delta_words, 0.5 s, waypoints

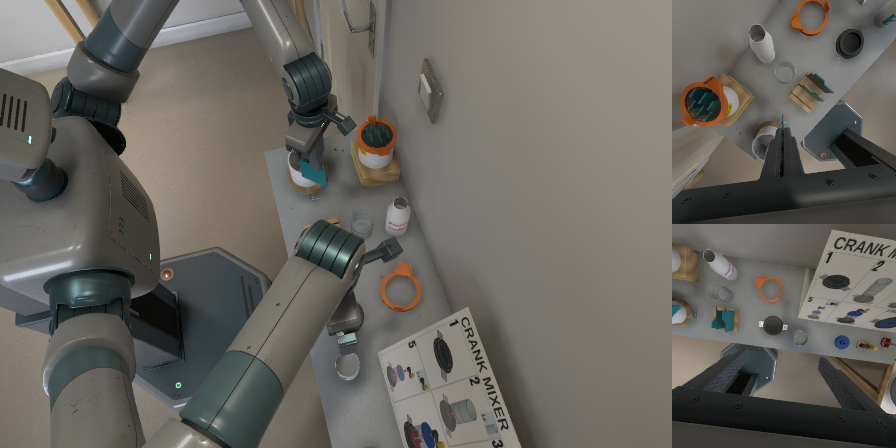R -25 765 191, 0 100 0, 24 0 -97, 128. L -72 860 543, -1 100 -1, -46 -1 -89, 2. Camera 1062, -3 91 42, 100 3 0

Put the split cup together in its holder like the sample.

R left 1 tipaway 0 L left 17 down 5 away 75 cw 45 close 2
